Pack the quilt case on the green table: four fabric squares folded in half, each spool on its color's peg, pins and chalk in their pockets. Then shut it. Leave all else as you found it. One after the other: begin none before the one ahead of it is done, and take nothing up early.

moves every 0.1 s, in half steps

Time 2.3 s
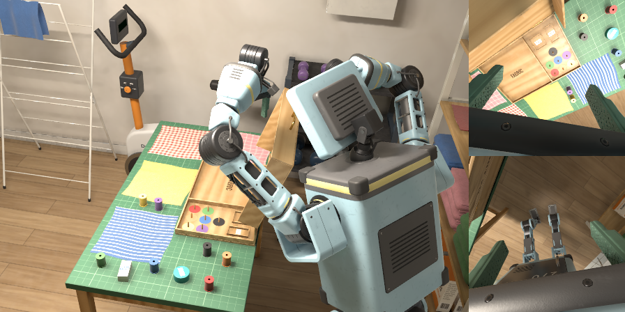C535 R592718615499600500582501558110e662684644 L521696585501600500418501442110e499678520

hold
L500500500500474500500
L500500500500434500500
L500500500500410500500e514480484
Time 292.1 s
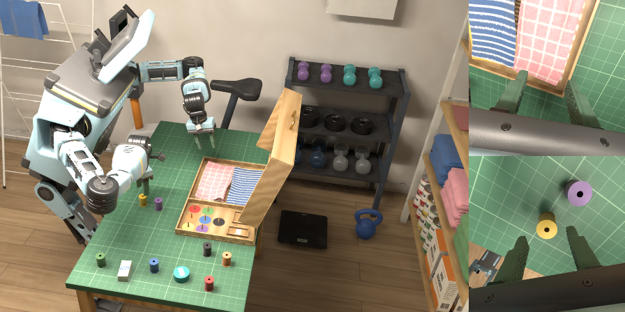C535 R423800617500600500559500419051e407743541 L483782670524597496404524516050e463729749

R499544498
R500542500
R500532500
R500520500
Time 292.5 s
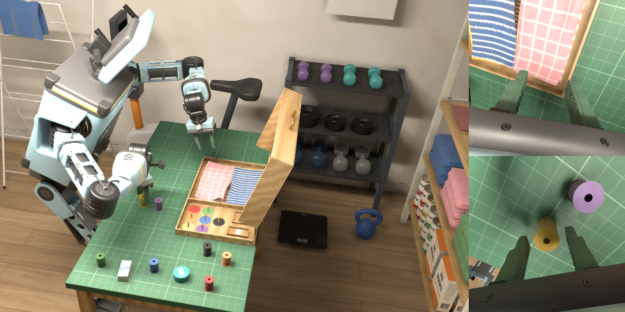C535 R423809617500600500558500419048e407748541 L483782670524597496404524516050e463729749

R500514500
R500514500
hold
hold
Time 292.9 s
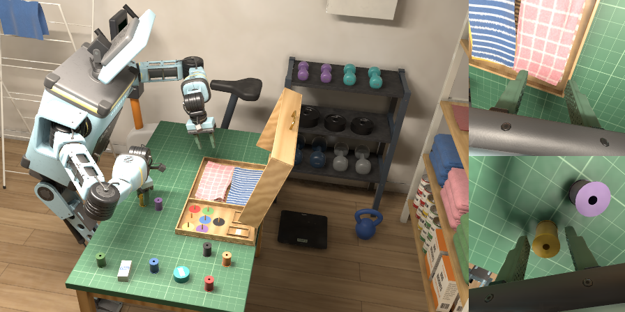C535 R423812617500600500558500419048e406749541 L483782670524597496404524516050e463729749

hold
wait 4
R501500502500500500497
hold
R500500500500500500497
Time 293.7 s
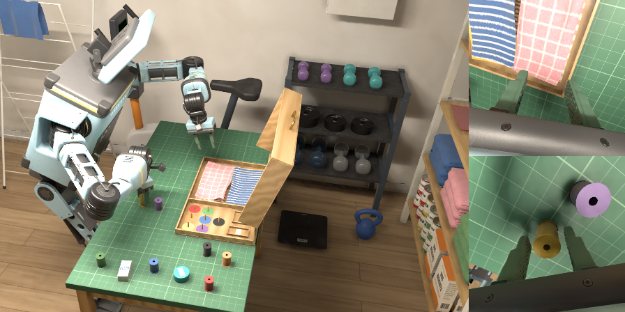C535 R423812617500600500558500419045e406749541 L483782670524597496404524516050e463729749

hold
R500500500500500500497
hold
R500500500500500500497
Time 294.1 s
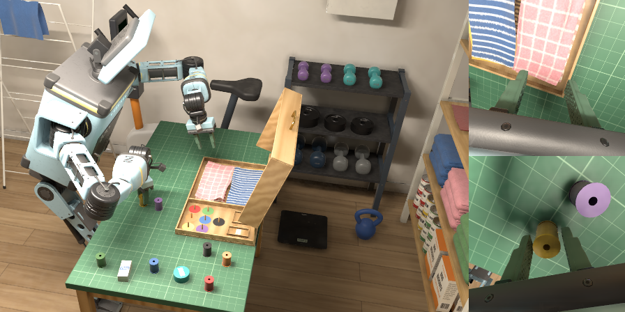C535 R423812617500600500558500419039e406749541 L483782670524597496404524516050e463729749

hold
R500500500500500500497
hold
R500500500500500500497
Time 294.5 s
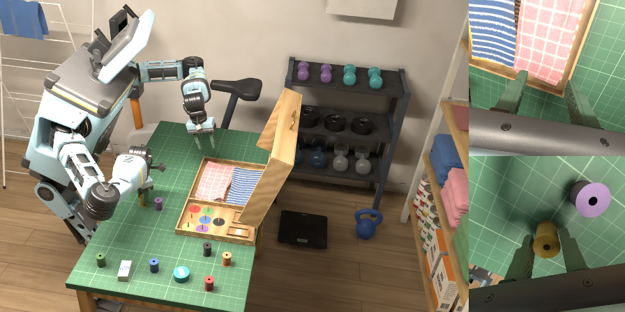C535 R423812617500600500558500419033e406749541 L483782670524597496404524516050e463729749

hold
R500500500500500500497
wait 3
R500486500
R500472500
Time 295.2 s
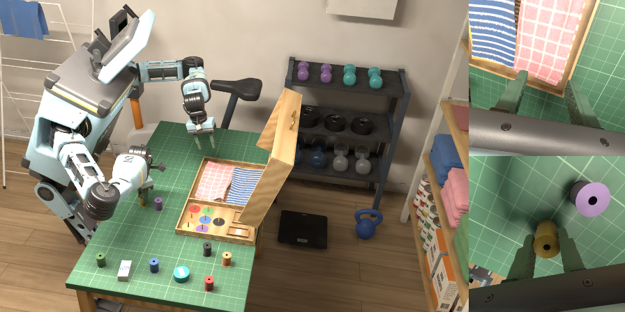C535 R423811617500600500558500419029e406749541 L483782670524597496404524516050e463729749

R500468500
R500468500
R505464496e504472498
R508460494
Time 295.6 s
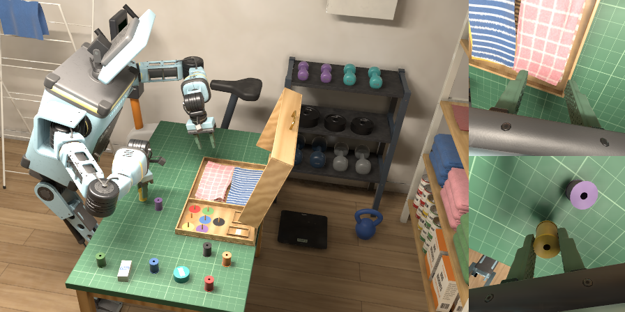C535 R424803616500600500558500419029e407744541 L483782670524597496404524516050e463729749

R510458493
R516460488
R538476473
R562490459
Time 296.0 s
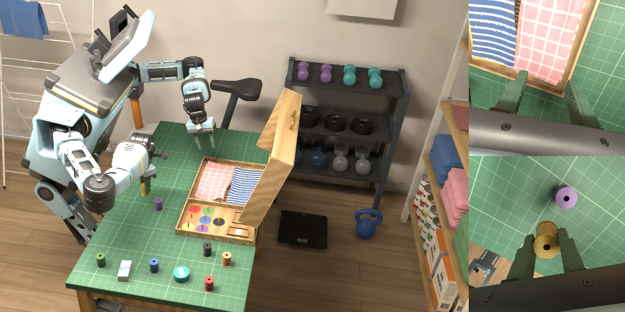C535 R428795613500600500558500419029e405739539 L483782670524597496404524516050e463729749

R572496452
R573496449
R573498449499500498500
R571498450e496490497
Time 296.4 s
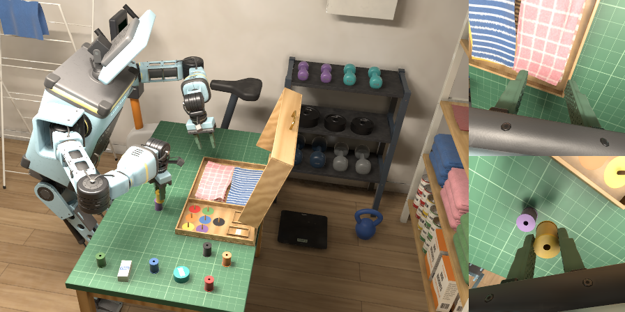C535 R444794602500600500558501419029e402738537 L483782670524597496404524516050e463729749

R572498452e503490501
R572496452e510494506
R572498452e512496507
R569498451
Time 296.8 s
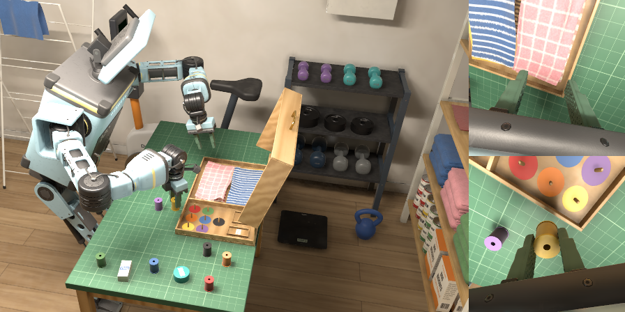C535 R460794591499600501558501419029e404736538 L483782670524597496404524516050e463729749

R551506464
R532516478
R523520484 L500500500
R520518486
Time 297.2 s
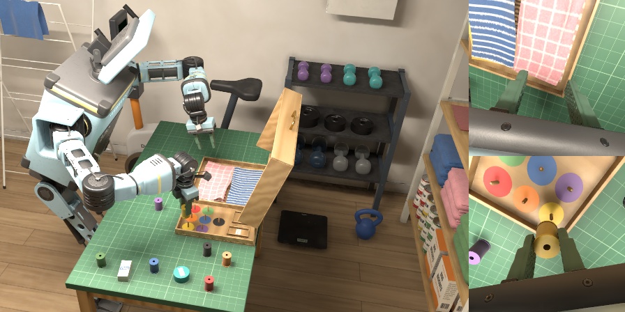C535 R468796585499600500558501419029e406738539 L483782670524597496404524516050e463729749

R514512491
hold
hold
hold
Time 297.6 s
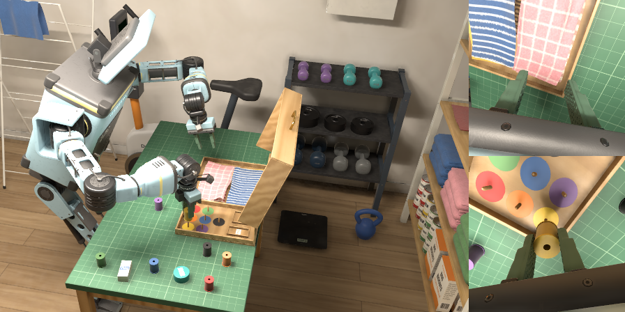C535 R471798584500600500558500419029e407738540 L483782670524597496404524516050e463729749

hold
R498508501
R499516503
R499518503
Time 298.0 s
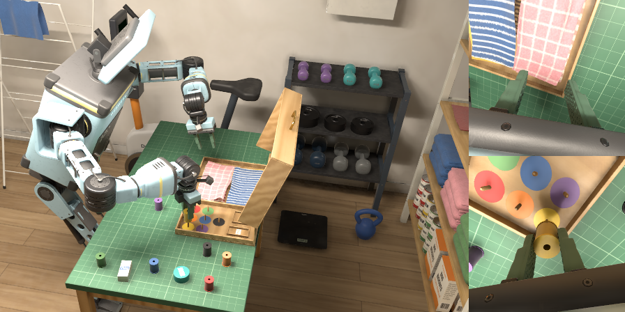C535 R470800584500600500558500419029e407739540 L483782670524597496404524516050e463729749

R499516503
R501510502
R501504502
hold
hold
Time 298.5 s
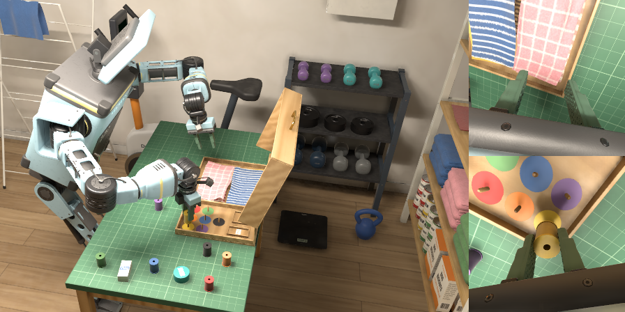C535 R470802584500600500558500419029e407740540 L483782670524597496404524516050e463729749

R499504498
R499510498
R500512500
R500512500
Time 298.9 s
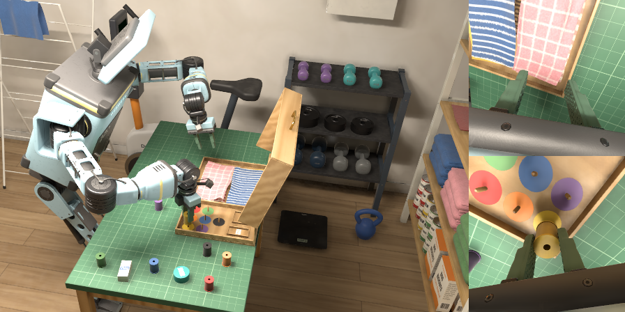C535 R470804584500600500558500419029e407741540 L483782670524597496404524516050e463729749

R500514500
R500518500
R500520500
R500520500
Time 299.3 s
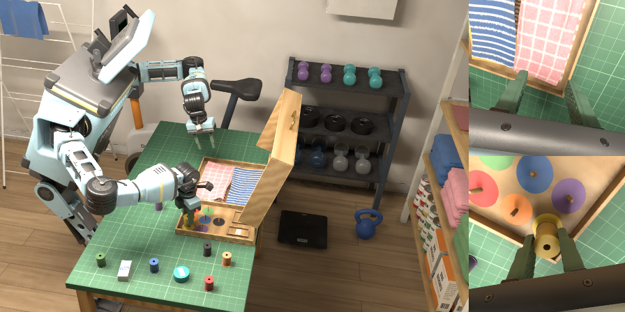C535 R470807584500600500558500419029e407743540 L483782670524597496404524516050e463729749

R500512500
hold
hold
hold
R500502500
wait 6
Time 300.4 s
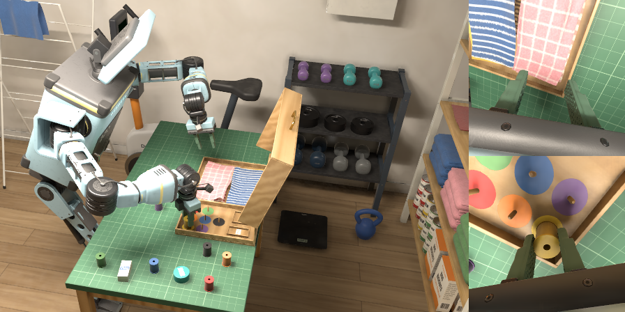C535 R470809584500600500558500419029e407743541 L483782670524597496404524516050e463729749

R500502500500500500514
hold
hold
hold
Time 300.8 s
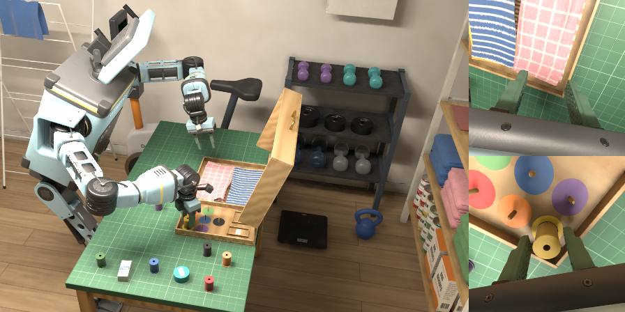C535 R470809584500600500558500419043e407743541 L483782670524597496404524516050e463729749

R500488500
R500468500
R500452500500500500503e501476497
R500448500e501472497
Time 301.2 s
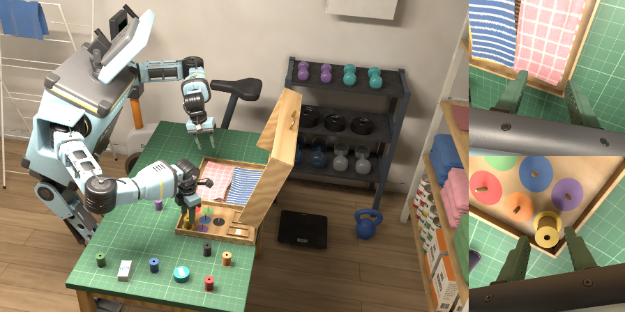C535 R470802584500600500558500419046e407741540 L483782670524597496404524516050e463729749

R499460498
hold
R500498500
hold
hold
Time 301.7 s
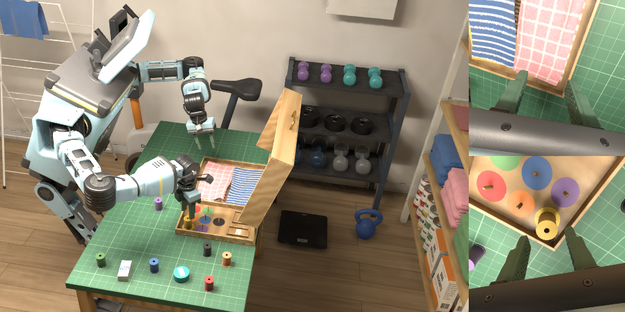C535 R470798584500600500558500419046e407738540 L483782670524597496404524516050e463729749

hold
hold
R473494522500500500504
R445488542500500500508
R433486550
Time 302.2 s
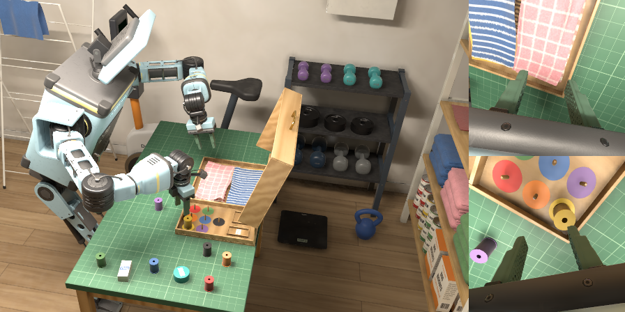C535 R463796590500600500558500419054e405738539 L483782670524597496404524516050e463729749

R434488552
R442496550
R448506548e503500501
R450510549e510500506
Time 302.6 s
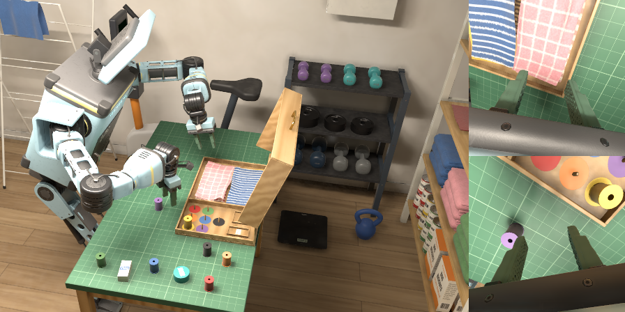C535 R450796601500600500558500419054e404738538 L483782670524597496404524516050e463729749

R450510549
R449510550
R453510545
R471506527
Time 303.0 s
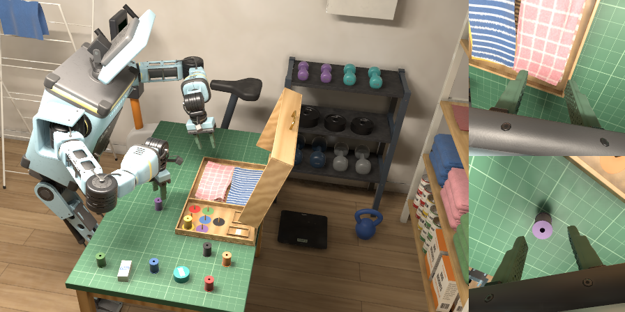C535 R440798611501600500559500419054e407740540 L483782670524597496404524516050e463729749

hold
hold
hold
hold
R498518501500500500497
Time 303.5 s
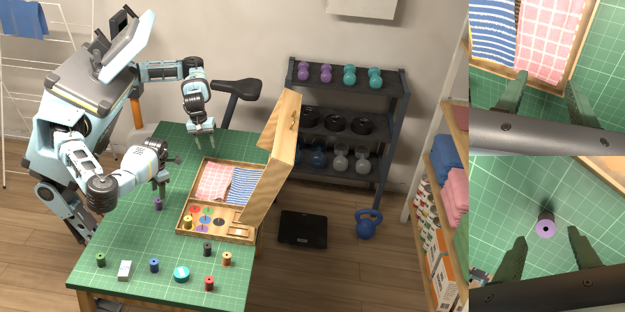C535 R440799611501600500558500419054e408740541 L483782670524597496404524516050e463729749

R496538502
R496546502501500502497
R498542501
R500532500
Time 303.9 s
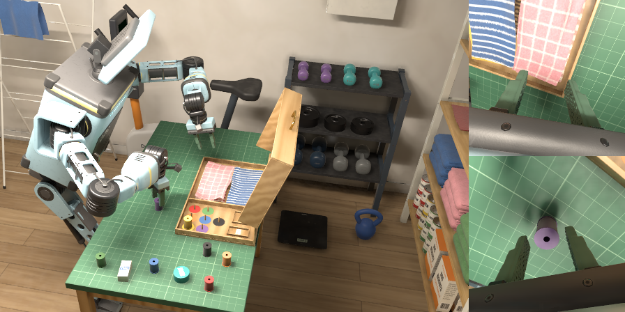C535 R439808612499600500558500419048e407745541 L483782670524597496404524516050e463729749

R500520500
R500514500
R500512500
R500508500500500500497
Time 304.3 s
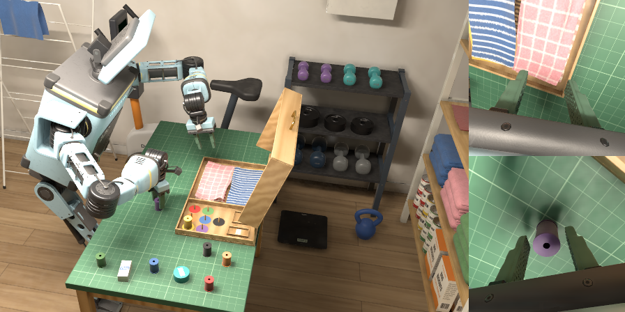C535 R439811612500600500558500419048e407747541 L483782670524597496404524516050e463729749

hold
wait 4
R500500500499500498497
hold
R500500500500500500497
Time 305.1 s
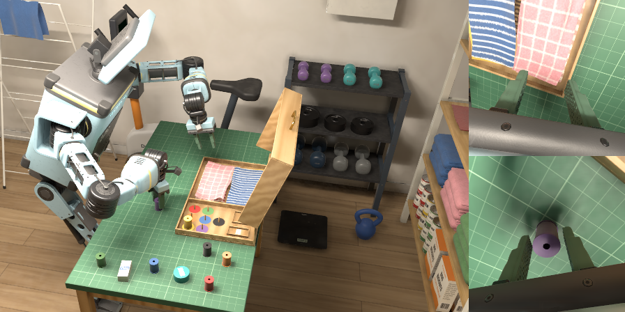C535 R439812612500600500558500419042e407747541 L483782670524597496404524516050e463729749

hold
R500500500500500500497
hold
R498500501500500500497
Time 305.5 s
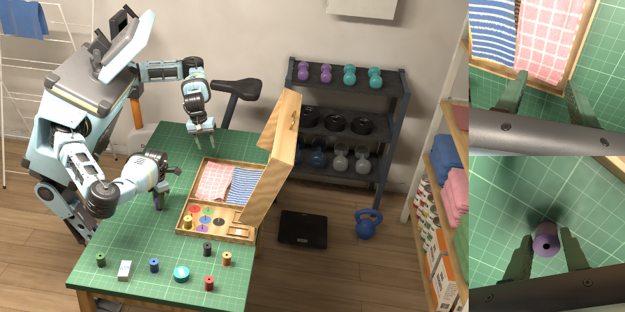C535 R439812612500600500558500419036e407747541 L483782670524597496404524516050e463729749

hold
R500500500500500500497
hold
R500500500500500500497
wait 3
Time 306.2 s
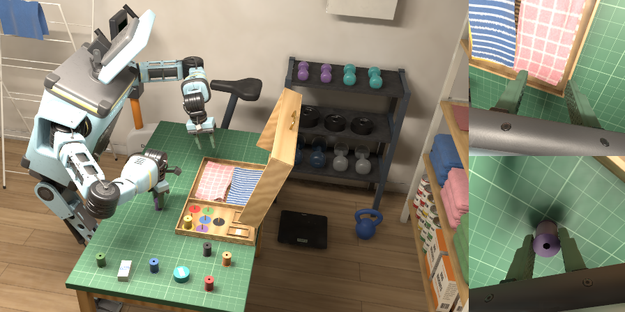C535 R439812612500600500558500419031e407747541 L483782670524597496404524516050e463729749

R500488500
R500474500e504480498
R500468500
R502466499
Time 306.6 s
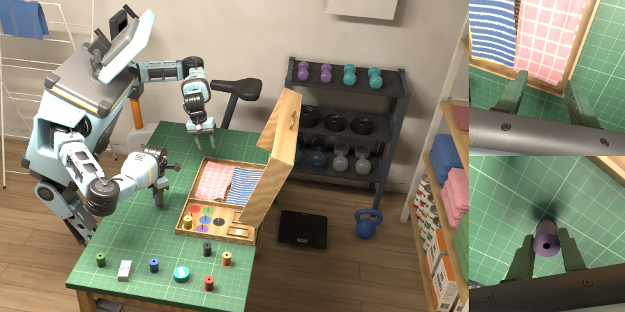C535 R439806612500600500558500419031e408744541 L483782670524597496404524516050e463729749

R506462495
R510460493
R510458493
R515460490
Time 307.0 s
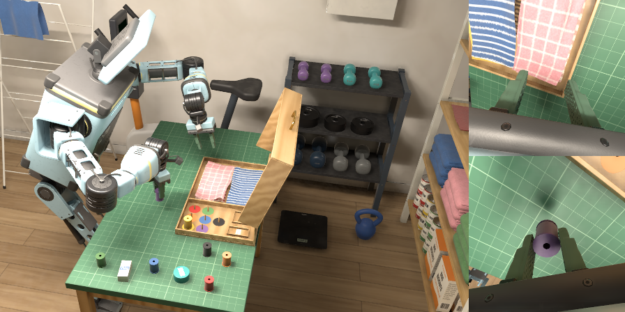C535 R441797610500600500558500419031e407740540 L483782670524597496404524516050e463729749

R535474476
R558490463
R568498456
R568498456e503492501
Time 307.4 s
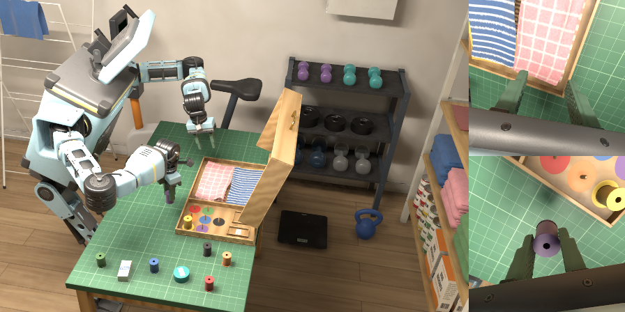C535 R453795602500600500558500419031e407738540 L483782670524597496404524516050e463729749

R566498457e506490504
R566496457
R567496454
R567498454
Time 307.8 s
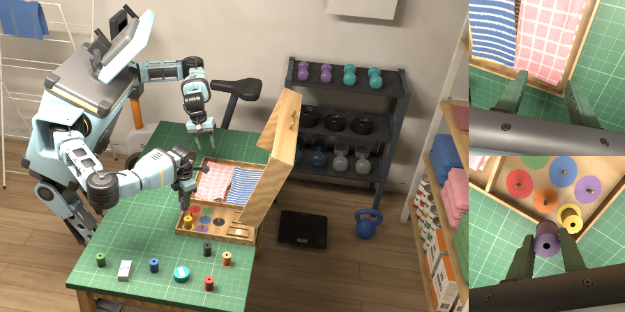C535 R468794592499600500558501419031e409737541 L483782670524597496404524516050e463729749

R568498456
R564498458
R548506470
R532516480
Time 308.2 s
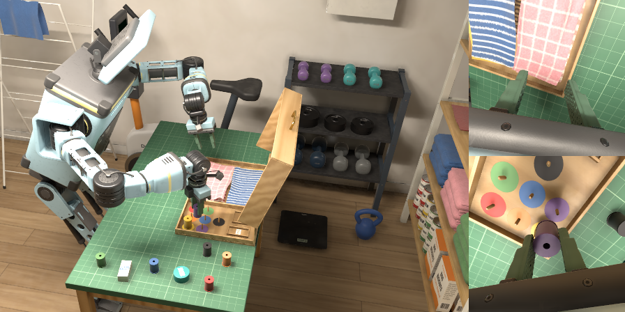C535 R480795584499600501558501419031e413738544 L483782670524597496404524516050e463729749

R523520484
R522518485
R514510491e504496505
R504504498
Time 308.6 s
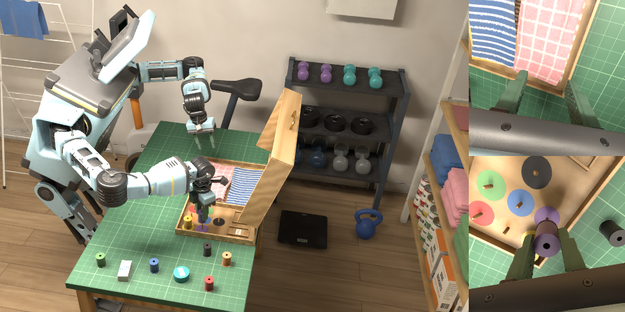C535 R483798582500600500558500419031e415739546 L483782670524597496404524516050e463729749

hold
hold
R500506500
R500514500
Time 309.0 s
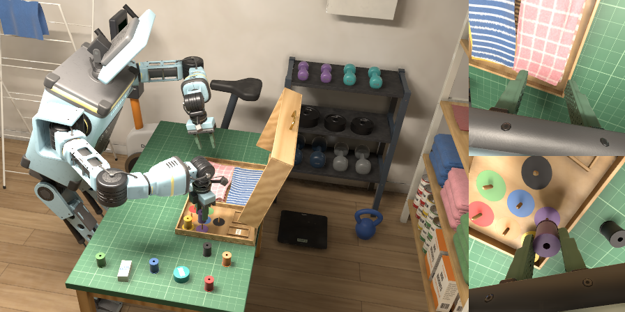C535 R483799582500600500558500419031e415738546 L483782670524597496404524516050e463729749

R500520500
R500518500
R500510500
hold
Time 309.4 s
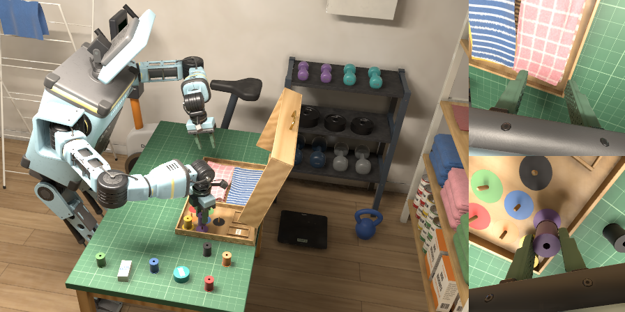C535 R483802582500600500558500419031e415740546 L483782670524597496404524516050e463729749

hold
R500504500
R500510500
R500512500
R500512500
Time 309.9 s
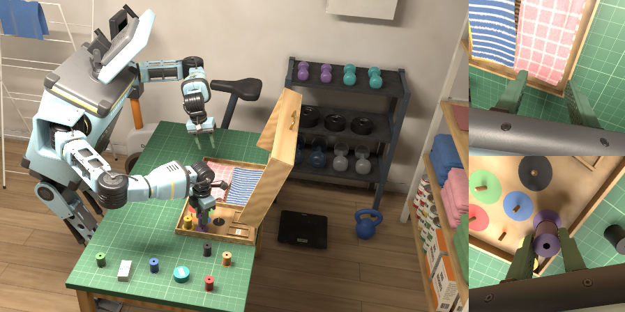C535 R483803582500600500558500419031e415741546 L483782670524597496404524516050e463729749

R500516500
R500520500
R500522500
R500520500
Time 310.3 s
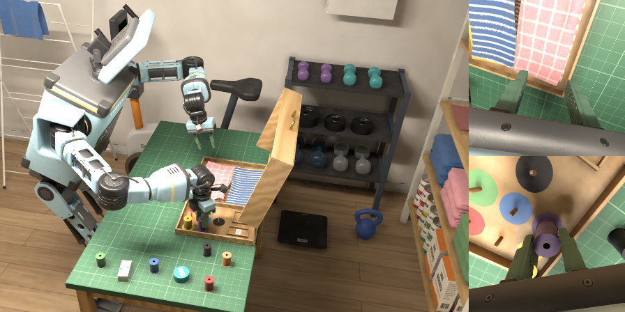C535 R483807582500600500558500419031e415743547 L483782670524597496404524516050e463729749

hold
R500504500
hold
hold
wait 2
